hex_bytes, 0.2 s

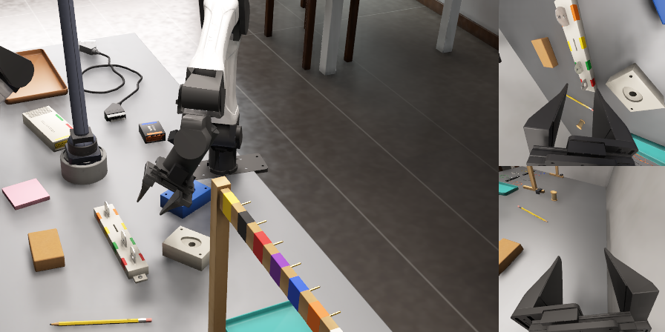R -539 910 1166, 49 38 -78, -71 -34 -61, 75. L -145 926 1280, -50 82 -27, 86 50 -10, 47. Camera 1031, 2 55 84, 100 -4 0

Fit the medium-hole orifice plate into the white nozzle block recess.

8008008008008008000007EF79A8B77AD8ADC545F2
